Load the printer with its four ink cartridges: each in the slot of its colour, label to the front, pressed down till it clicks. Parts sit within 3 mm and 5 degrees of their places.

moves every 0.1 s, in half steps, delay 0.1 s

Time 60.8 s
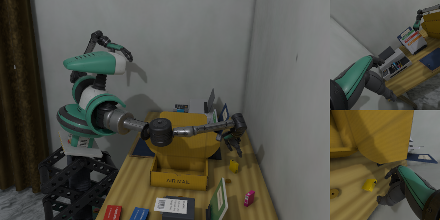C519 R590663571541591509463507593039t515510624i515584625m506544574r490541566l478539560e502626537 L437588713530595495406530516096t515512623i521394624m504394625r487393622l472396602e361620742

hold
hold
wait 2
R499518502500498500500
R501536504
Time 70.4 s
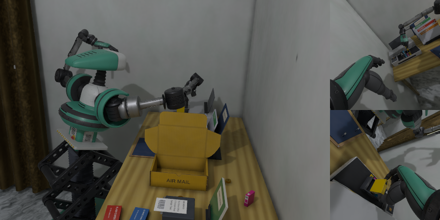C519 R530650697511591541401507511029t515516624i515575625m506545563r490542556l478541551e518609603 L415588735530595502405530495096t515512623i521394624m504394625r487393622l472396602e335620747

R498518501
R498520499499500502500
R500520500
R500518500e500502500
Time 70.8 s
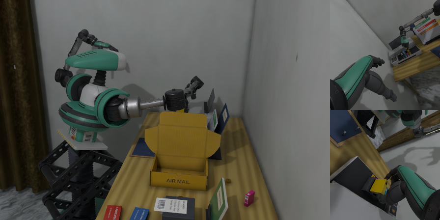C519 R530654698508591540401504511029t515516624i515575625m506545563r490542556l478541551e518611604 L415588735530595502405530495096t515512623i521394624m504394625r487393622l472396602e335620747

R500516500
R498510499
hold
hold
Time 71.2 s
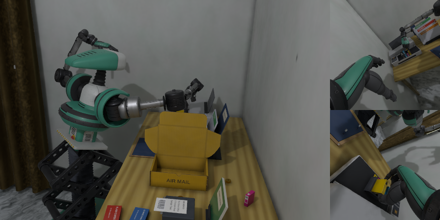C519 R530657698508591540401504511029t514516624i515574625m506545563r490542556l478541551e518612604 L415588735530595502405530496096t515512623i521394624m504394625r487393622l472396602e334620747

Rt503512499r500501500
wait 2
R501502502487500500500
R501502504472502502500
R500502506461502505500
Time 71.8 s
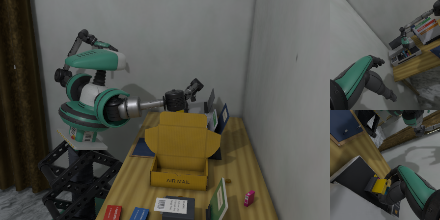C519 R530657698508592537401504511029t514516624i515574625m506545563r490543556l478541551e518611605 L415588735530595502405530496096t515512623i521394624m504394625r487393622l472396602e334620747

R502502509455502505500
R502502509457502504500
R500500506464502502500
R499500502477502501500
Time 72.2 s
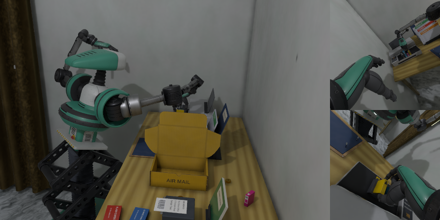C519 R530657699505599510401504511029t515516624i515574625m506545563r490543556l478541551e515610622 L415588735530595502405530495096t515512623i521394624m504394625r487393622l472396602e334620747

hold
hold
hold
R501502498t501517497i502485497
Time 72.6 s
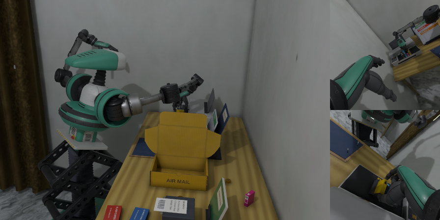C519 R530657698504600500401504511029t515516624i515574625m506545563r490543556l478541551e513610628 L415588735530595502405530496096t515512623i521394624m504394625r487393622l472396602e334620747

R501504498t503531492i504471491m500500502r500499501l501500501
R501508498t505545483i507458482m500500501
R500512500t505545483i507457481
R500516500t505546482i508456480m500500499r500501499e500500500
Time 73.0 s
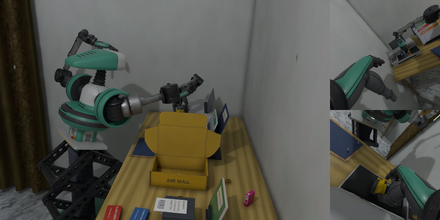C519 R530658698504600500401504511027t515517624i514574625m506545564r490542557l479541552e513610628 L414588735530595502405530495096t515512623i521394624m504394625r487393622l472396602e334620747

R500522500l500500499
R500522500i507455480
R501524498
R499530498
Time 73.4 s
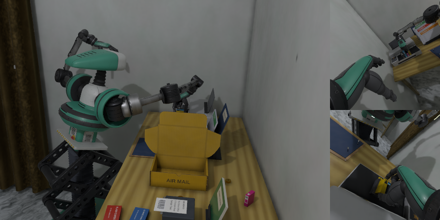C519 R530660698504600500401504512026t514519624i515575625m506545563r490543556l478541551e513610628 L414588735530595502405530495096t515512623i521394624m504394625r487393622l472396602e335620747

R500534500
R500536500
R500528500
R500530500
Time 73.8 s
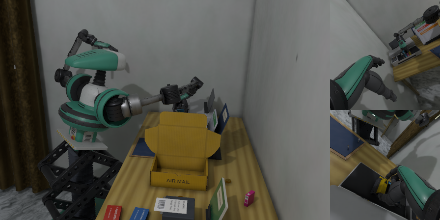C519 R530662698505600500401505512026t514518624i515574625m506545563r490543556l478541551e513611628 L414588735530595502405530496096t515512623i521394624m504394625r487393622l472396602e335620747

hold
hold
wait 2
R500520500
R500512500t504536489i505466488
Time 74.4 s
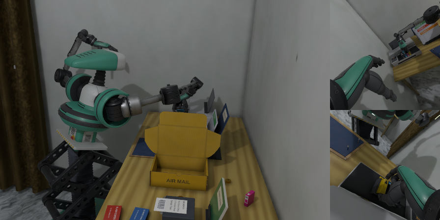C519 R529662698505600500401505512027t514518624i515573624m506545563r490543556l478541551e513612628 L414588734530595502405530496096t515512623i521394624m504394625r487393622l472396602e335620747

R500506500t501513498i501488498
R502502501t500499500i501501500
R500502500
Rt500499500i500501500
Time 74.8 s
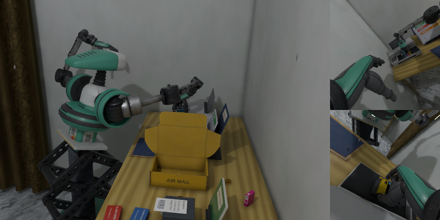C519 R530662698504600499401504511030t514516624i514575624m506545563r490543556l478541551e513612628 L414588735530595502405530495096t515512623i521394624m504394625r487393622l472396602e335620747

Rt500499500i500502500
Rt501495499i500505500m500500502r500499501l500499501
Rt501496500i500506501m500499506r500500503l501498503
Rt501498500i500503501m500498507r500498506l500498505
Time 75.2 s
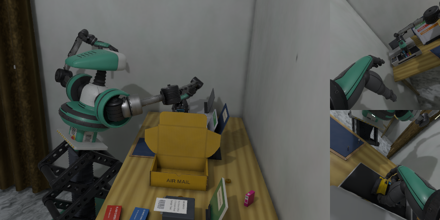C519 R529662698504600499401504511035t514512624i515579625m506544564r490543557l478541551e513612627 L415588735530595502405530496096t515512623i521394624m504394625r487393622l472396602e335620747

Rt501501501m500499507r500499503
Rm500500505r500497504l500500502
R500496500t500502500r500498504l501500502
R500486500
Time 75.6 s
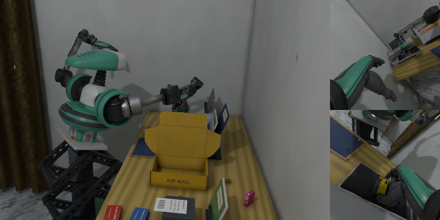C519 R529662698504600499401504511035t515512624i514581625m506543573r490540562l478539556e513612627 L415588735530595502405530496096t515512623i521394624m504394625r487393622l472396602e335620747

R500474500t500501500m500500501
R500464500r500501501l500500502e494480507
R498462499501500502500r500501501
R498468499501498504500l500500502
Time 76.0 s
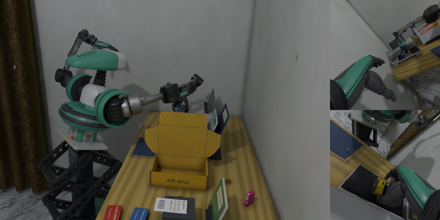C519 R530656698504600500401504511034t515513624i514581625m506543574r490540565l479539558e513610628 L415588735530595502405530495096t515512623i521394624m504394625r487393622l472396602e335620747

R499480498500498506500
R500490500500498506500
hold
hold
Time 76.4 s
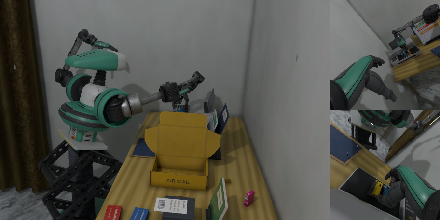C519 R529652698500600500401500510034t515513624i514581625m506543574r490540566l479539560e512608629 L415588735530595502405530495096t515512623i521394624m504394625r487393622l472396602e335620747

Rt500503500i500497500
Rt500508500i500492500
Rt500512500i500488500
Rt500511500i500489500
Rt501510498i502489498m500500499r500500499l500500499
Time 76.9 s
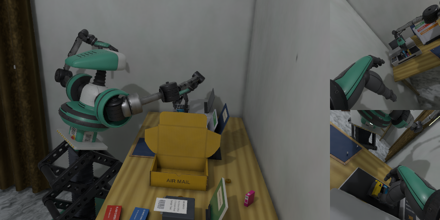C519 R529652698500600500401500510024t515520624i515573626m506543574r490540566l479539560e512609630 L415588735530595502405530495096t515512623i521394624m504394625r487393622l472396602e335620747

Rt500499500i500498500m500501500r500500501l501500500
Rt500499500i500499500
Rt501514496i502485495m500500499r500500499l500500499
Rt500501500i500499500m500500501r499500500l500500501
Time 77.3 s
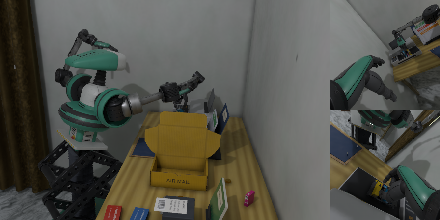C519 R529652698500600500401500510015t515525624i515567625m507544574r490540566l479539559e512609630 L415588735530595502405530496096t515512623i521394624m504394625r487393622l472396602e335620747

Rt500506499i500495499m499500500r500500499l500500499
R501500498t499493502i498509503m500500501r500500501l500500501
R501504498
R500508500
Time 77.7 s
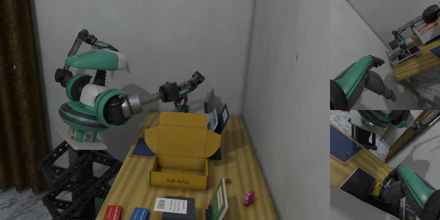C519 R529653698500600500401500510006t515532623i516561624m506544574r490540566l479539559e512609630 L415588735530595502405530495096t515512623i521394624m504394625r487393622l472396602e335620747

R500514500i500502500
R500516500
R500518500
R500520500
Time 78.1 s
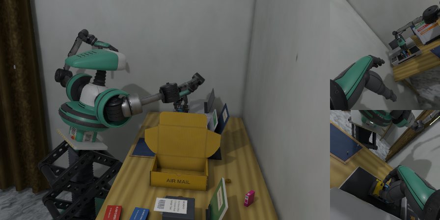C519 R529655698500600500400500510013t515527624i515566625m507544574r490540566l478539560e512610629 L415588735530595502405530495096t515512623i521394624m504394625r487393622l472396602e335620747

R498522499
R501526498
R502532499
R504536499t501502500i500503501
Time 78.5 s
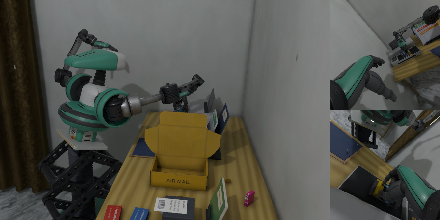C519 R529657698500600501401500510014t514526624i515564625m507544574r490540566l478539560e513611629 L414587735530595502405530496096t515512623i521394624m504394625r487393622l472396602e334620747

R504538499t501506499i500498500r500500499l500500499
Rt502514497i502490498m500500497r500500497l501500497
Rt502522494i503483494
Rt503525493i504480493m500500497r500500497l501501497
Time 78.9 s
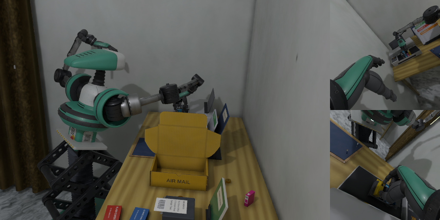C519 R529657698501600501401500510012t515527624i515563624m507544573r490540565l479539558e513611629 L414588734530595502405530496096t515512623i521394624m504394625r487393622l472396602e334620747

Rt502518494i503483494m500500497r500500497l501500497
Rt499484505i498509504m499500502r500500502l500500502
R516526494i497514505m500499503r500501503l500500504
R516502494t499483505i497515505r500501503l500500503
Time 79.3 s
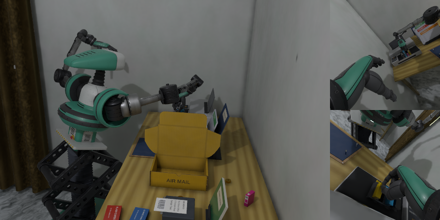C519 R527657699499600501400499510000t516541621i517557622m506544572r490540564l479539557e513612629 L413588735530595502405530495096t515512623i521394624m504394625r487393622l472396602e334620747

R511474497499502498500t499482503i498517504m500500502r500500502l500500501e496478499
R507430498502518499500t499479501i498522502e498458479
R501390496507536496500t500484500i500516500e503444455
R503378488512550495500t500487500i501510499e510450432
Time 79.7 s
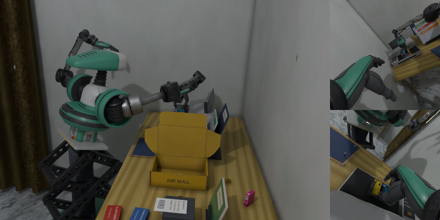C519 R530648698500600502402500519028t515519624i514579626m506543574r490540566l479539559e512607627 L415588735530595502405530496096t515512623i521394624m504394625r487393622l472396602e335620747

R509380484512560495500t500494500i501503499e509460419
R519388478512566495500e506464416
R526396476512566493500i500499500e495458417
R532404470511566491500e488456421
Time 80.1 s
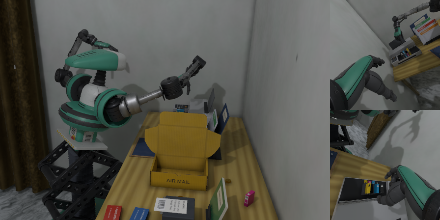C519 R533623695507599508419501559039t515510624i515584625m506543574r490540566l479539559e514598612 L415588735530595502405530495096t515512623i521394624m504394625r487393622l472396602e335620747

R536412463511566491500e484458426
R545422455509566490500
R553434449508566488500
R560442445504566487500
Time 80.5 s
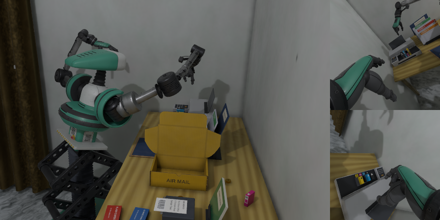C519 R541605687519598509456500590039t515510624i515584626m506543574r490540566l479539559e510590596 L414588735530595502405530496096t515512623i521394624m504394625r487393622l472396602e335620747

R566448440502566486500
R571454436502568486500
R574460432500566485500e495500475
R575466430498562487500e503510488
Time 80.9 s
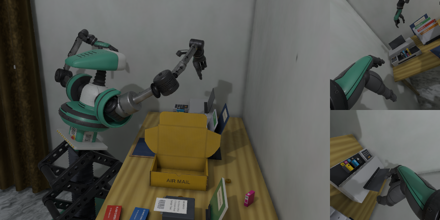C519 R556595673531595499503500600039t515510624i515584626m506543574r490540566l479539559e506585586 L415588735530595502405530495096t515512623i521394624m504394625r487393622l472396602e335620747

R574472432497556489500
R560480445497542491500
R541486460495528494500
R519492478497514497500
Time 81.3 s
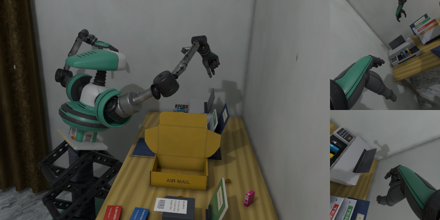C519 R570589660535593487538499593039t515510624i515584626m506543574r490540566l479539559e506586584 L415588735530595502405530495096t515512623i521394624m504394625r487393622l472396602e335620747

R506498493
hold
R500502500498500499500
B500500499
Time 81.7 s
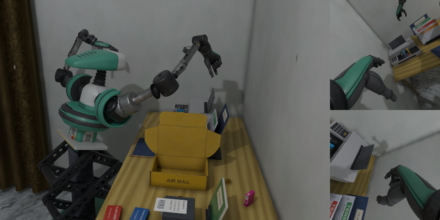C519 R572588658535592484542500591039t515510624i515584626m506543574r490540566l479539559e506586584 L415588735530595502405530496096t515512623i521394624m504394625r487393622l472396602e335620747

B499497491
B498492475
B497486458
B495482444
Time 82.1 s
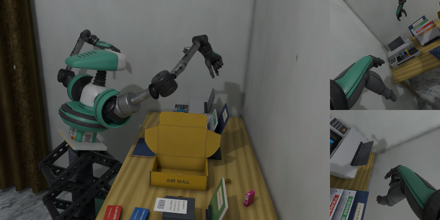C519 R573588649534592482546501589039t515510624i515584626m506543574r490540566l479539559e505586580 L420588733530595500405530500096t515512623i521394624m504394625r487393622l472396602e339620747

B494479435
B493479431
B494480434
B495482442
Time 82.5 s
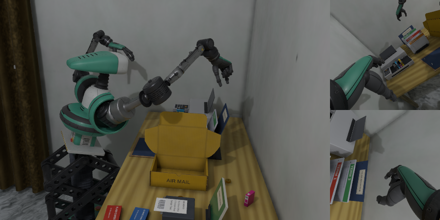C519 R576589605530592476562500579039t515510624i515584626m506543574r490540566l479539559e497586553 L442588717529595495406530518096t515512623i521394624m504394625r487393622l472396602e363620748

B496486454
B497491470
hold
hold
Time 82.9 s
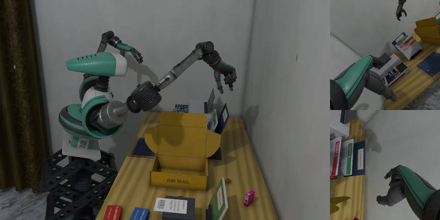C519 R574589578527592473571500571039t515510624i515584626m506543574r490540566l479539559e487586533 L453587705528595492409530529096t515512623i521394624m504394625r487393622l472396602e382620745

hold
hold
R501500496
hold
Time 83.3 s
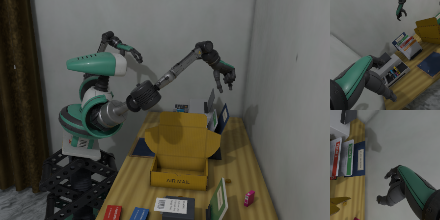C519 R574589580527592473570500571039t515510624i515584626m506543574r490540566l479539559e486586533 L453588706529595491409530529096t515512623i521394624m504394625r487393622l472396602e382620745

hold
hold
R506520479e503522482
R512542452e502538465
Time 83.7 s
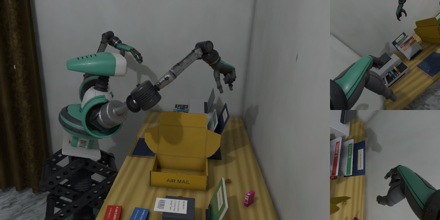C519 R574589580527592473570500571039t515510624i515584626m506543574r490540566l479539559e486586533 L453588706529595491409530529096t515512623i521394624m504394625r487393622l472396602e382620745

R520562425
R524572413
R524580407
R524584407
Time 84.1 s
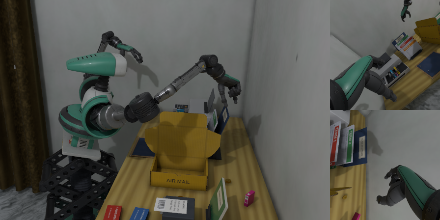C519 R578602564527592473570500571039t515510624i515584626m506543574r490540566l479539559e486595524 L453588706529595491409530529096t515512623i521394624m504394625r487393622l472396602e382620745

R524584405
R526582405e482538468
R526582405e483536472
R524584407e486534477
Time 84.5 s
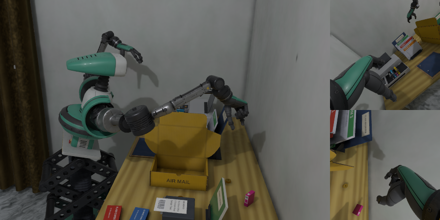C519 R583620544527592473570500571039t515510624i515584626m506543574r490540566l479539559e482605516 L453588706529595491409530529096t515512623i521394624m504394625r487393622l472396602e382620745

R523586409
R524588411
R524588413
R521590415
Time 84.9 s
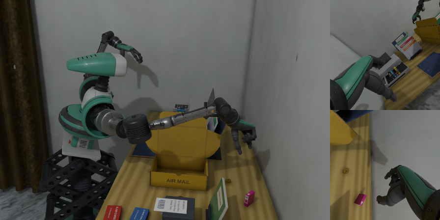C519 R589638525527592473570500571039t515510624i515584626m506543574r490540566l479539559e480612512 L453588706529595491409530529096t515512623i521394624m504394625r487393622l472396602e382620745

R519592422
R517592436
R510578459
R506558479
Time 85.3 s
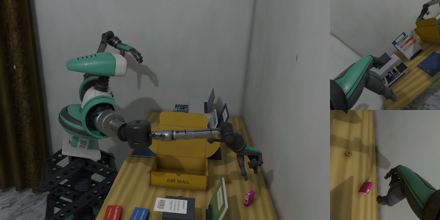C519 R593658510527592473571500571039t515510624i515584626m506543574r490540566l479539559e482618512 L453588706529595491409530529096t515512623i521394624m504394625r487393622l472396602e382620745

R502530492e504502501
hold
hold
hold
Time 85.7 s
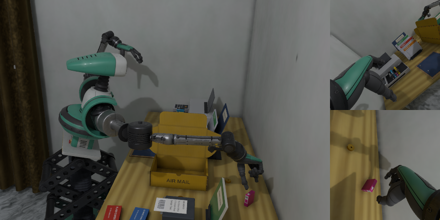C519 R593663508527592473571500571039t515510624i515584626m506543574r490540566l479539559e482619513 L453588706529595491409530529096t515512623i521394624m504394625r487393622l472396602e382620745

hold
R499518502
R500536506
R501548504
R499548502
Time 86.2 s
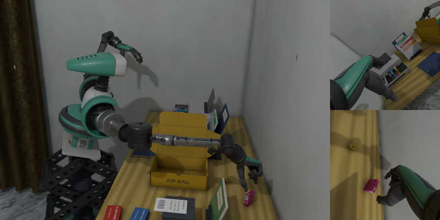C519 R593667509527592473571500571039t515510624i515584626m506543574r490540566l479539559e482620513 L453588706529595491409530529096t515512623i521394624m504394625r487393622l472396602e382620745

R500542500
R498532499
R500516500
hold
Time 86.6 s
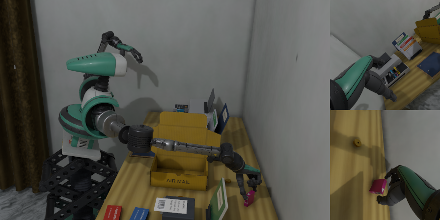C519 R593676509527592473571500571039t515510624i515584626m506543574r490540566l479539559e483623513 L453588706529595491409530529096t515512623i521394624m504394625r487393622l472396602e382620745

hold
hold
Rt500505500i500495500
hold
hold
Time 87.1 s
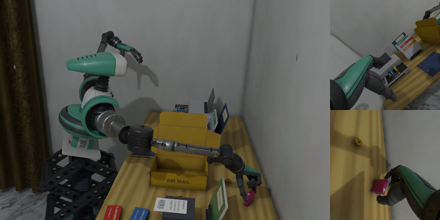C519 R593677509527592473571500571035t515512624i515581626m506543574r490540566l479539559e483623513 L453588706529595491409530529096t515512623i521394624m504394625r487393622l472396602e382620745

Rt500504500i500495500
Ri500495500
Rt500503500i500494500
Rt500502500i500497500
Rt501507499i501494499m500500498r500500498l500500499
Rt501511498i501490498m500500497r500500497l500500497
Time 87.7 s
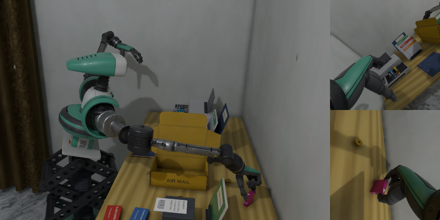C519 R593677509527592473571500571030t515515625i515576626m506543574r490540566l479539559e483623513 L453588706529595491409530529096t515512623i521394624m504394625r487393622l472396602e382620745

Rt501512499i501489498m500500497l501500497
R499484502t500512499i501487498m500500497r500500497
R500456506m500500497r500500497l501501498
R500424515m500500497l500500498
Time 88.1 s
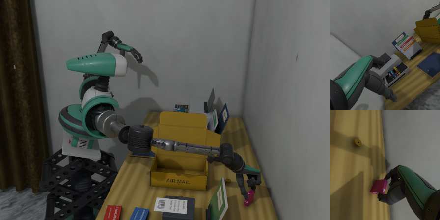C519 R593675509527592473571500571028t515517625i515575625m506543570r490540563l479539556e483623513 L453588706529595491409530529096t515512623i521394624m504394625r487393622l472396602e382620745

R500398527500502500500t501513498i501488498m500500497r500500497l500500498e502466501
R501386540501508502500m500500497l500500498
R499382552499516502500m500500497r500500497l500501498
R496390563500522500500
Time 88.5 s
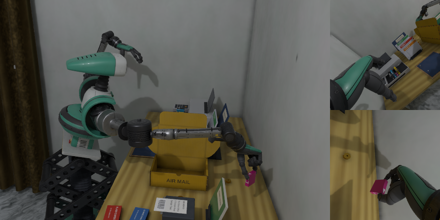C519 R593654515525593472573500568028t515517625i515575625m506543566r491540559l479540553e482617513 L453588706529595491409530529096t515512623i521394624m504394625r487393622l472396602e382620745

R492396575500524500500t501512498m500501498r499501498l500501498
R487408586500526500500e504462514
R480418596500528500500e507456519
R469430604500530500500m500501498r500501499l500501499
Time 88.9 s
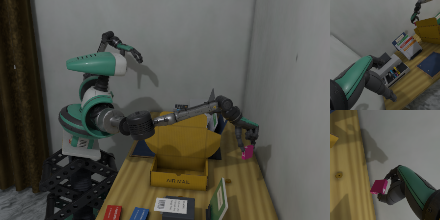C519 R591633532521592468584500554028t515517624i515575625m506544564r490541557l478541551e483610515 L453588706529595491409530529096t515512623i521394624m504394625r487393622l472396602e382620745

R462444608500530500500
R456450612500532500500
R450460612500532500500r500502499e513460533
R444468611500532500500e513454539
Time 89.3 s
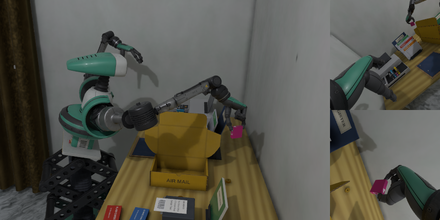C519 R582621554513592464594500534029t515517624i515575625m506545562r490541556l478542551e485602519 L453588706529595491409530529096t515512623i521394624m504394625r487393622l472396602e382620745

R438476609502534501500
R435482608502534501500
R431486607500532500500
R426490603499532502500e515456563
